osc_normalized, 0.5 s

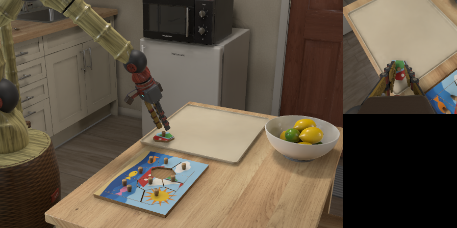R 565 201 70, 29 27 -92, 69 -72 1, 26. Base. Camera 903 -1303 743, -19 91 -38, 98 20 0

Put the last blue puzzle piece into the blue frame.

[-0.004, 0.021, -0.005, 0.010, -0.001, -0.018, 0.60, 0.000, 0.000, 0.000]
